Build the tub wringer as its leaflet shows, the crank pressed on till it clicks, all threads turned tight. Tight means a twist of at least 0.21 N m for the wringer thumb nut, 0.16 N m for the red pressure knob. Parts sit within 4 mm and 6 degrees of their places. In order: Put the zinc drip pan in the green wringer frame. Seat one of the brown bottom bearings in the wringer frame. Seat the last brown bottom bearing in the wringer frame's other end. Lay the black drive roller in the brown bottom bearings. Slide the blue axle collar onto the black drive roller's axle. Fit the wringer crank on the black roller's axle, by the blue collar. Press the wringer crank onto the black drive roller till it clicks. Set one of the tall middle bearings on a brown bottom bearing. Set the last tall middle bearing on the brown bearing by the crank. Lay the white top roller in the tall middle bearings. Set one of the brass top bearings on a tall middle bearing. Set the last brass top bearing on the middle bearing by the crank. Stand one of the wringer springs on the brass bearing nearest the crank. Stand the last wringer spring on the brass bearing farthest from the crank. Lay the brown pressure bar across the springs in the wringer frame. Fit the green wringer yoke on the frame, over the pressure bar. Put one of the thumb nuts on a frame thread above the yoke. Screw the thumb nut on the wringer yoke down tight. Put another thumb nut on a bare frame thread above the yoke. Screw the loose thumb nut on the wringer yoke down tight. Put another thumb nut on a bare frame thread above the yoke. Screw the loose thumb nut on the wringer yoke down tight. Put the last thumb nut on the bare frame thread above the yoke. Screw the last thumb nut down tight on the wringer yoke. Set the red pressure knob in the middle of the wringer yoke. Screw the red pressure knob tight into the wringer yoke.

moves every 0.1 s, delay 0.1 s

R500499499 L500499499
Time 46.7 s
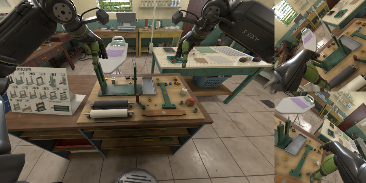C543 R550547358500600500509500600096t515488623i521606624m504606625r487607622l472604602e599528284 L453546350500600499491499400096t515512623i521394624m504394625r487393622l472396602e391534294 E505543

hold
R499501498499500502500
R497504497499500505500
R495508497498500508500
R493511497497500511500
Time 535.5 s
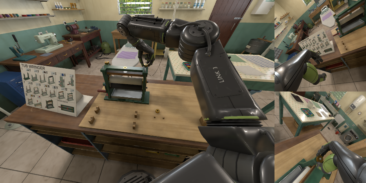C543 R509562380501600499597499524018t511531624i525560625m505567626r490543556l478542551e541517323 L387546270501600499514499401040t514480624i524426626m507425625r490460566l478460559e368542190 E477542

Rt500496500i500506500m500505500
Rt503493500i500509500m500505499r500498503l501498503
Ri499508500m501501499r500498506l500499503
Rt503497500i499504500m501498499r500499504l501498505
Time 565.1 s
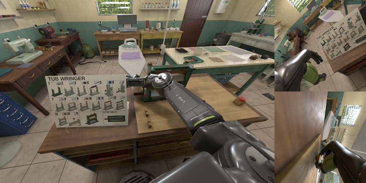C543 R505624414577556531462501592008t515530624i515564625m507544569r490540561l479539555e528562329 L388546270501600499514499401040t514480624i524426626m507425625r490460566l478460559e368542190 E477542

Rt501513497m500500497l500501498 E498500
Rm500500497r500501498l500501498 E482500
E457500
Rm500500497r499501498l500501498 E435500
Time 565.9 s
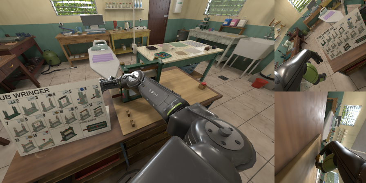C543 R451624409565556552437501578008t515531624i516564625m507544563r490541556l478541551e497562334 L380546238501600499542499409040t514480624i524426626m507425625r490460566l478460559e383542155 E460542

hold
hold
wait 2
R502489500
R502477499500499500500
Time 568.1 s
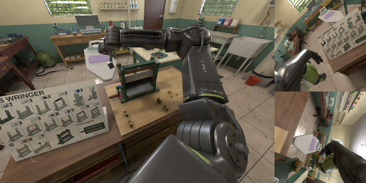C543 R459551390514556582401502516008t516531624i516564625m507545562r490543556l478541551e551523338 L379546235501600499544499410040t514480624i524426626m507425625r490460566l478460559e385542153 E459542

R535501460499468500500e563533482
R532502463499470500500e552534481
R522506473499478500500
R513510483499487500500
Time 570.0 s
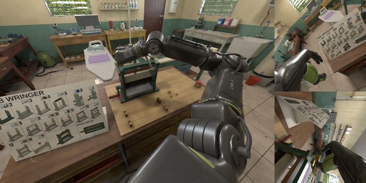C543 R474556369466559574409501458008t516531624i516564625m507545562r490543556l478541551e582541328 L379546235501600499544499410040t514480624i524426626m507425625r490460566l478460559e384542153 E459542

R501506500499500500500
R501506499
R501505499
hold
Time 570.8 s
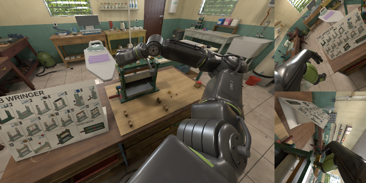C543 R474559369466560572409500458008t514532624i516564625m507545562r490543556l478541551e583542328 L379546235501600499544499410040t514480624i524426626m507425625r490460566l478460559e384542153 E459542

R501496499
R500496500
R498497501
R499501501499500501500
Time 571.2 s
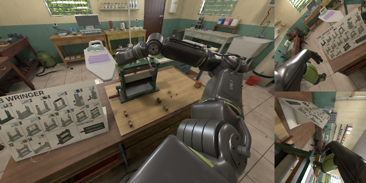C543 R474558369466560572409500458008t515531624i516564625m507545562r490543556l478541551e582542328 L379546235501600499544499410040t514480624i524426626m507425625r490460566l478460559e384542153 E459542

R500503500
R501504500500500500500
R501506499
hold
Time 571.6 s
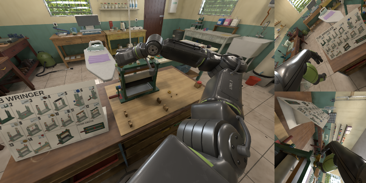C543 R474559370466560572409499458007t514532624i516564625m507545562r490543556l478541551e582542328 L379546235501600499544499410040t514480624i524426626m507425625r490460566l478460559e384542153 E459542

Rt505516495
hold
Rt506514496i502486496
hold
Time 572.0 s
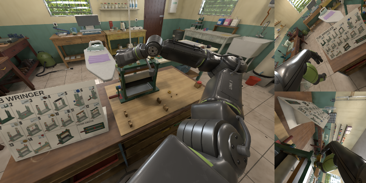C543 R474559369466560572409499458006t514533624i516563625m507545562r490543556l478541551e582542328 L379546235501600499544499410040t514480624i524426626m507425625r490460566l478460559e384542153 E459542

R501499499
R501496499
R500497500500500501500t503512496i501488496
R500498501500500502500t502511497i501489497
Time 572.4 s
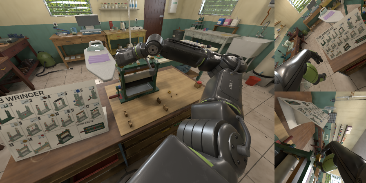C543 R474558369466561572409499458006t517533624i516563625m507545562r490543556l478541551e582542328 L379546235501600499544499410040t514480624i524426626m507425625r490460566l478460559e384542153 E459542

R500499501500500503500t500510497i501490497
R500499501
R500501500t500509497
R501504500501500501500
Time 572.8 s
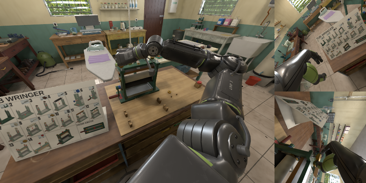C543 R473559370464560572410496458006t517533624i515563625m507545562r490543556l478541551e583542328 L379546235501600499544499410040t514480624i524426626m507425625r490460566l478460559e384542153 E459542

R501505499t500508498
R501506499500500500500t501509498
hold
Rt503510497i502489496
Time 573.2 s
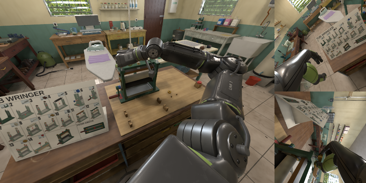C543 R473561370464559572410496458002t515535623i516560624m507545562r490543556l478541551e583543328 L379546235501600499544499410040t514480624i524426626m507425625r490460566l478460559e384542153 E459542

Rt499493502i499506502m500499512r500498510l501498509
Rt498490503i498509503
Rt498490503i498509503
Rt500497501i500502501m499500502
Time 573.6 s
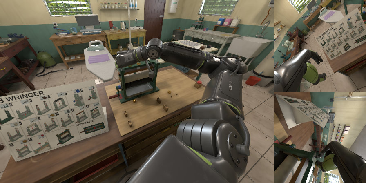C543 R473561370464559572410496458005t515533624i515562625m507543573r490541565l479539559e583543328 L379546235501600499544499410040t514480624i524426626m507425625r490460566l478460559e384542153 E459542

Rm499500501
hold
hold
R500498499
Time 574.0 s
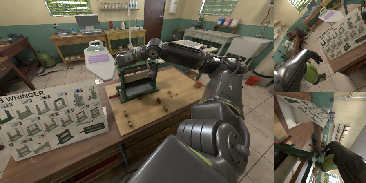C543 R473561370464559572410496458007t515531625i516563626m506544574r490541566l479539560e583543328 L379546235501600499544499410040t514480624i524426626m507425625r490460566l478460559e384542153 E459542

hold
hold
R501498499
R501493499
R500488499
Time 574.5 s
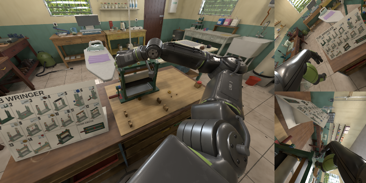C543 R473560370464559572410496458007t515531625i516563626m506544574r490541566l479539560e583543328 L379546235501600499544499410040t514480624i524426626m507425625r490460566l478460559e384542153 E459542

R500490499
hold
hold
hold
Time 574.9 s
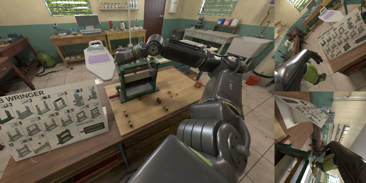C543 R473557370464559572410496458007t515531625i516563626m506544574r490541566l479539560e583542328 L379546235501600499544499410040t514480624i524426626m507425625r490460566l478460559e384542153 E459542

hold
hold
R501500500
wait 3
R501492499t500489500i499511500
R500484499t500488500i499512500
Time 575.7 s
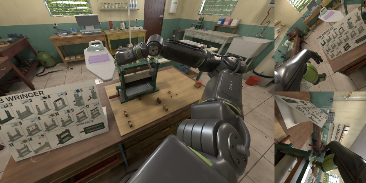C543 R473557370464559572410496458007t515531625i516563626m506544574r490541566l479539560e583543328 L379546235501600499544499410040t514480624i524426626m507425625r490460566l478460559e384542153 E459542

R500481499
R500483499
R501489499
hold
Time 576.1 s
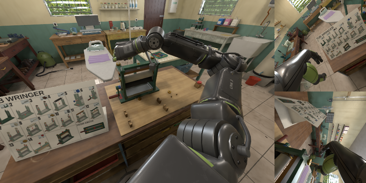C543 R473550370463559572410496457024t515520625i515574626m506544575r490541566l479539560e581541329 L379546235501600499544499410040t514480624i524426626m507425625r490460566l478460559e384542153 E459542

R501498500
hold
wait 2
B499496500
B497486500
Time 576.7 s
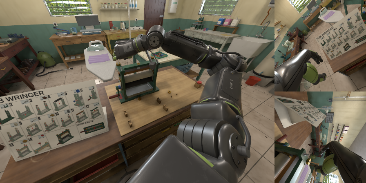C543 R473550370464559572410496458025t515519625i515575626m506544575r490541566l479539560e581540329 L379546235501600499544499410040t514480624i524426626m507425625r490460566l478460559e384542153 E459542

B493473499
B490460499
B489451499
B488448499
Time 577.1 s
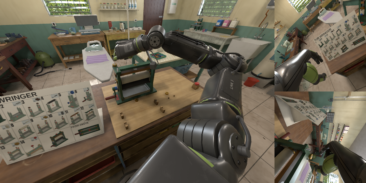C542 R474550371464559572409497458025t515519625i515575626m506544575r490541566l479539560e584541329 L380547236502600499544499410040t514480624i524426626m507425625r490460566l478460559e387542154 E459542

B488451498
B490458499
B493470499
B496485500
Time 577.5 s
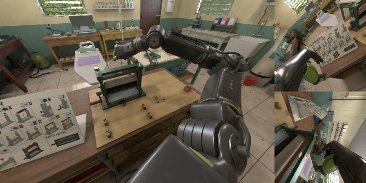C543 R473550370463559572410495458025t515519625i515575626m506544575r490541566l479539560e579540328 L379545235500600499544499410040t514480624i524426626m507425625r490460566l478460559e382542152 E459542

hold
hold
hold
hold
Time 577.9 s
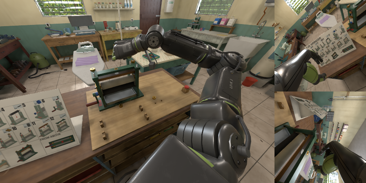C543 R472550369463559572410496457025t515519625i515575626m506544575r490541566l479539560e581540329 L378546235501600499544499410040t514480624i524426626m507425625r490460566l478460559e384542152 E459542

hold
hold
hold
hold
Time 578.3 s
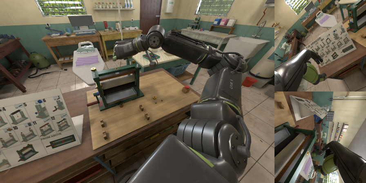C543 R473550370464559572410496458025t515519625i515575626m506544575r490541566l479539560e581540328 L379546235501600499544499410040t514480624i524426626m507425625r490460566l478460559e384542153 E459542

R499500498i500499500
R498508494498500499500t500498500i500501500
R498519489495500497500
R496531482493500496500
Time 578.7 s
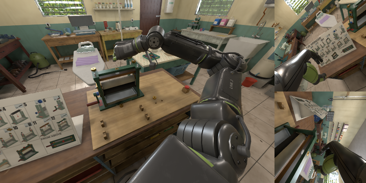C543 R473552369464560571410496458025t515519625i515574626m506544575r490541566l479539560e581540329 L379546235501600499544499410040t514480624i524426626m507425625r490460566l478460559e384542153 E459542

R494540477491499495500
R493544477490499494500
R494546478490500494500
R495547481490500495500e492501505
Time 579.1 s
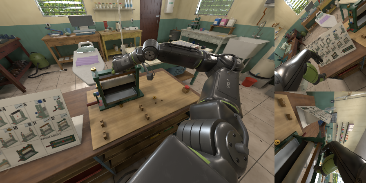C543 R471568361468571563410498457027t515518625i515576626m506544575r490541566l479539560e580542330 L379546235501600499544499410040t514480624i524426626m507425625r490460566l478460559e384542153 E459542

R496548485490500495500e490500506
R497549489490499494500
R498550491490499494500
R499550493491500495500
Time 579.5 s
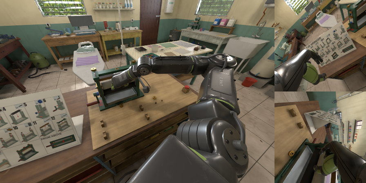C543 R469590353475582552409499458027t515518625i515576626m506544575r490541566l479539560e576543333 L379546235501600499544499410040t514480624i524426626m507425625r490460566l478460559e384542153 E459542

R499549494491500495500
R500540495492500496500e485503508
R500528496495500497500
R500514497
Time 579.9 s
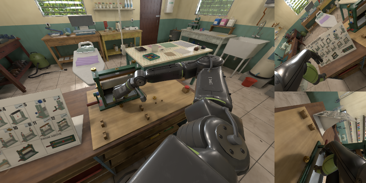C543 R469611350481590540409500458027t515518625i515576626m506544575r490541566l479539560e570545336 L379546235501600499544499410040t514480624i524426626m507425625r490460566l478460559e384542153 E459542

R501504498499500500500
hold
hold
hold
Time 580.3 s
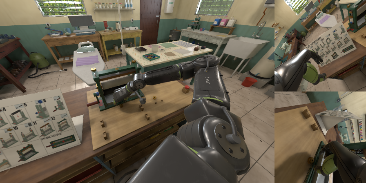C543 R469615350482591538409500458027t515518625i515576626m506544575r490541566l479539560e569546337 L379546235501600499544499410040t514480624i524426626m507425625r490460566l478460559e385542153 E459542

hold
R501500500504500502500
R502500500510500504500e510511496
R504501499515500507500
